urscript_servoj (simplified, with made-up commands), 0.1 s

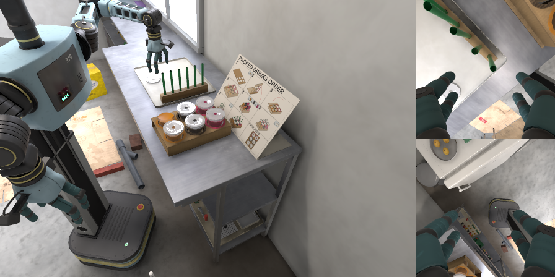R joints 129 102 -102 125 -80 116 21, 308 -412 1188, 0 1 -100, -100 -9 0, 84, tips 18 -50 132, 19 50 131, -19 50 131, -19 -50 131. L joints 75 116 -74 132 -83 86 -85, 280 433 1095, 0 -1 -100, -19 -98 1, 92, tips 18 54 131, 19 -54 131, -19 -54 131, -19 53 131. Torso joints 809. Base. Camera 673 -648 1698, -9 71 -70, 99 14 1
right: servoj([2.2540, 1.7775, -1.7880, 2.1873, -1.4012, 2.0164, 0.3740])
right: rq_move(63)
right: set_thumb([0.018, -0.050, 0.132])
right: set_index([0.019, 0.050, 0.131])
right: set_middle([-0.019, 0.050, 0.131])
right: set_ring([-0.019, -0.050, 0.131])
left: servoj([1.3012, 2.0276, -1.2986, 2.3042, -1.4573, 1.5067, -1.4766])
left: rq_move(46)
left: set_thumb([0.018, 0.054, 0.131])
left: set_index([0.019, -0.054, 0.131])
left: set_middle([-0.019, -0.054, 0.131])
left: set_ring([-0.019, 0.053, 0.131])
set_torso([0.809])
set_base([0.000, 0.000, 0.0000])

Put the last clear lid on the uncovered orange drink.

right: servoj([2.2549, 1.7761, -1.7869, 2.1871, -1.4004, 2.0178, 0.3752])
right: set_middle([-0.019, 0.050, 0.132])
left: servoj([1.2949, 2.2025, -1.3970, 2.2130, -1.4713, 1.4313, -1.7569])
left: set_ring([-0.019, 0.054, 0.131])
set_base([0.000, 0.000, 0.0004])
